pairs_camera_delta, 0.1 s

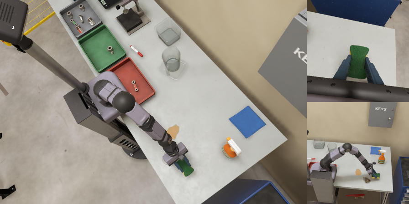R 180 370 1166, 45 67 58, -79 61 -9, 42. Camera 1292, -16 -33 -93

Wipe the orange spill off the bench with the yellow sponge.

position x=+1 y=-35 z=+10 rotation rx=+0.9 ry=+2.0 rz=+5.6 grip=-2
